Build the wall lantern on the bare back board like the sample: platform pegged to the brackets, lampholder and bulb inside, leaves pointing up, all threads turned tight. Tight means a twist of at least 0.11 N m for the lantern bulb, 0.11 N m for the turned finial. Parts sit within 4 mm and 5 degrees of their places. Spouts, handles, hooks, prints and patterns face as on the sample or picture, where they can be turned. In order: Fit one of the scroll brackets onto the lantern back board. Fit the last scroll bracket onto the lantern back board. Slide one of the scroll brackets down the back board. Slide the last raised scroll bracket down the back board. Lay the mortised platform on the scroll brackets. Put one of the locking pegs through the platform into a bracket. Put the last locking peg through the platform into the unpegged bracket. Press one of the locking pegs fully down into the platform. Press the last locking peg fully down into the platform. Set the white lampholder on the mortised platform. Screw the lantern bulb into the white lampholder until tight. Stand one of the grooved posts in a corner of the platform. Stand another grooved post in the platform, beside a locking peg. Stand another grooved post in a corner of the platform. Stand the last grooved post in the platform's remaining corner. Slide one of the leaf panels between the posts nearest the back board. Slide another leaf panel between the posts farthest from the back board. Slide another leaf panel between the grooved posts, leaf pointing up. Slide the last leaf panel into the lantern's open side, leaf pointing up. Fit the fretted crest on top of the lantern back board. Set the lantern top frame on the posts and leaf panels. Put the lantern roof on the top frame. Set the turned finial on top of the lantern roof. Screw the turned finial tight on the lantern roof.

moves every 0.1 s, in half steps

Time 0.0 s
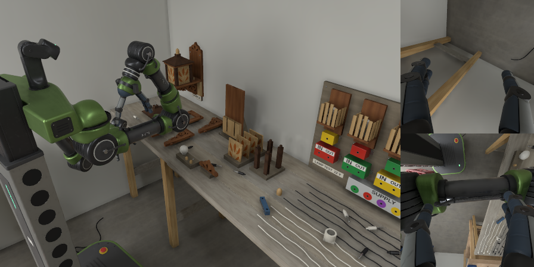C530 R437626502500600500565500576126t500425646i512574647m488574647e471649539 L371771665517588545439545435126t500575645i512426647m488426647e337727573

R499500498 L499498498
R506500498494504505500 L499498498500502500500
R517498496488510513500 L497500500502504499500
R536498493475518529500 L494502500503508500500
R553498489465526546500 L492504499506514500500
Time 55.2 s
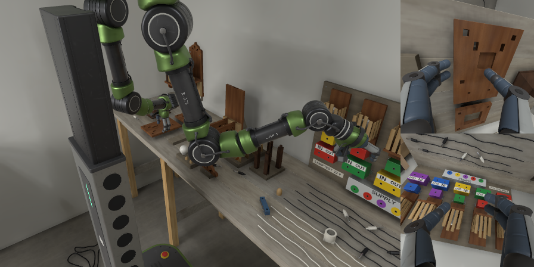C530 R627640449552580532426524563063t500459645i512539646m488539646e504629450 L439713641484596521442474577062t500540646i512461647m488461647e419631546

hold
hold
L499514498t500497500i500503500m500503500
L499528498t500493499i500505500m500505500
L499538498t500497500i500502500m500503500
L499538498502502499500t500492498i500507499m500507499
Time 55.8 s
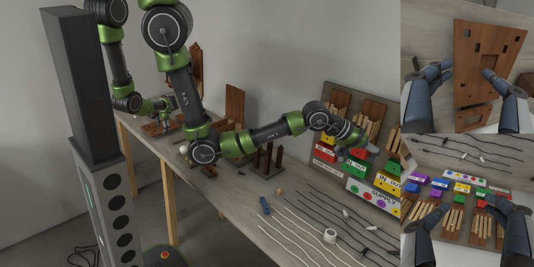C530 R627640449552580532426524563063t500459645i512539646m488539646e504629450 L439716641484596521442473577054t500536645i512465647m488464647e419631547

L497528500t500501500i500499500m500499500
Li500499500m500499500
hold
Lt500502500
Lt500501500
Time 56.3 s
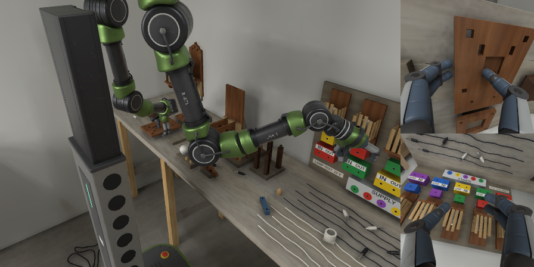C530 R627640449552580532426524563063t500459645i512539646m488539646e504629450 L439720641484596522443473577056t500537645i512464647m488465646e420631549

Lt500501500
Li500504500m500504500
Li500512500m500512500
hold
Li500508500m500508500
Lt500486497i500504498m500504498
Lt500487498i500503498m500504498
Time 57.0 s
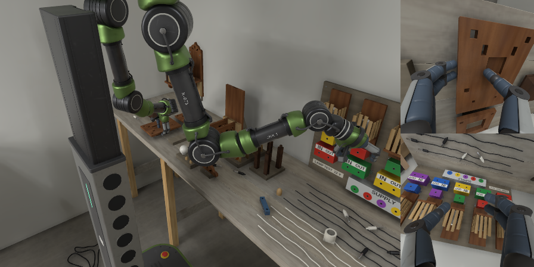C530 R627640449552580532426523563063t500459645i512539646m488539646e504629450 L439719641484596522443473577046t500537645i512474647m488474647e420631548

Lt500485498i500506498m500506498
Lt500488498i500508498m500508498
Lt500488498i500509498m500509498
Lt500487498i500510498m500510498
Lt500486497m500511498
Lt500485497i500511498
Lt500483496m500512497
L499500498t500482496i500512497
L499494498t500481495i500513496m500513496
L499486498
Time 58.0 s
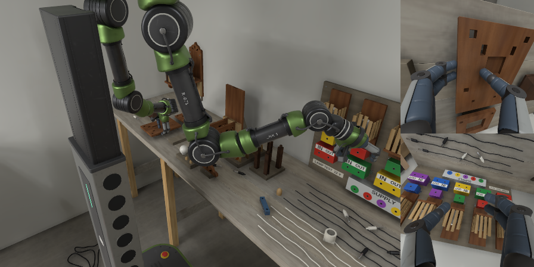C530 R627640449552580532426524563063t500459645i512539646m488539646e504629450 L439719641484596522443473577040t500532645i512474646m488474646e420631548

L497474500t500480494i500514496m500515496
L498464501
L498468501t500478494i500515496m500516496
L499478498
Lt500476493i500517495m500517495
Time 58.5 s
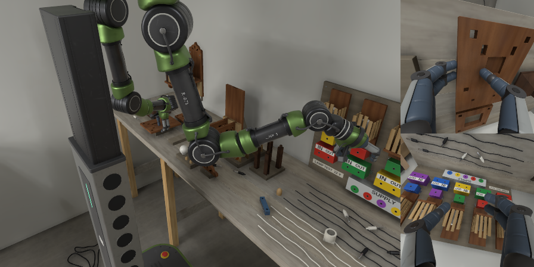C530 R627640449552580532426524563063t500459645i512539646m488539646e504629450 L439714641484596522443473577040t500532645i512475646m488474646e419631546

hold
Lt500475492i500518495m500518494
Lt500474491m500519494
L502496499t500473491i500519494m500520494
L518486493
L540472482t500472490i500520494m500521493
L571452469t500471489i500521493
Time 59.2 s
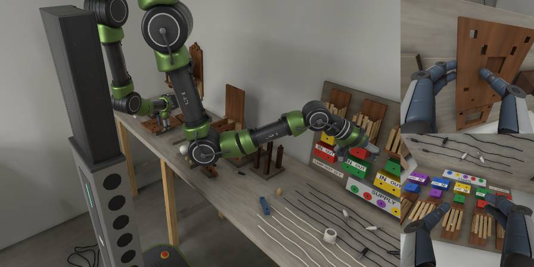C530 R627640449552580532426524563063t500459645i512539646m488539646e504629450 L441713641484596522443473577040t500532645i512475646m488474646e419631546

L597436456
L616426448502500499500t500469488i500522493m500523492
L628422443
L634422438502500499500t500468487i500523492
L636424434502500499500
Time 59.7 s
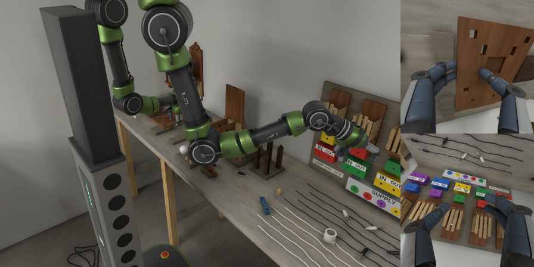C530 R627640449552580532426524563063t500459645i512539646m488539646e504629450 L459701633484596523443473577040t500531645i512475646m488475646e421631546

L637428433
L637430430502500499500
L639434429
L639438426502500499500
L641444424
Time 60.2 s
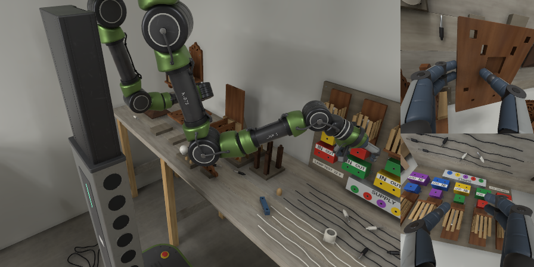C530 R627640449552580532426524563063t500459645i512539646m488539646e504629450 L488687618485596524442472577040t500531645i512475646m488474646e432630550

L641450422502500499500
L641460419
L640470417500500497500
L627490423500500497500
L607508432
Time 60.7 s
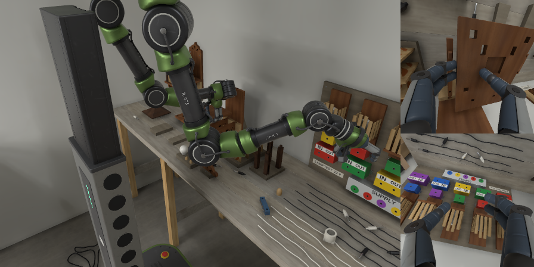C530 R627640449552580532426524563063t500459645i512539646m488539646e504629450 L515680603485596525442472576040t500531645i512475646m488474646e451624551

L575528452502500499500
L543536471
L518532487
hold
hold
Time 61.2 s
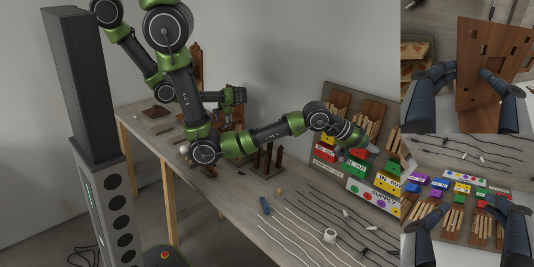C530 R627640449552580532426523563063t500459645i512539646m488539646e504629450 L525686597486596525442471576040t500531645i512475646m488474646e461619551

hold
hold
L500506503505500503500
L502516506511500507500
L503522510512500508500
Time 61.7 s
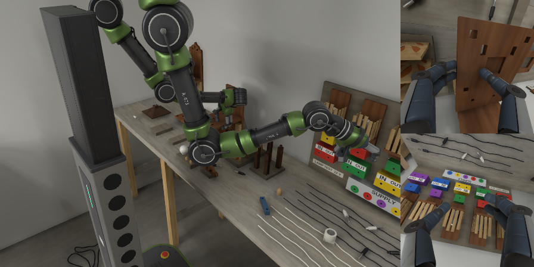C530 R627640449552580532426523563063t500459645i512539646m488539646e504629450 L526687597485595527442469576040t500531645i512475646m488474646e462618551

L505524509512500508500
L501522507510500505500
L500518503
L497514497
L499508496
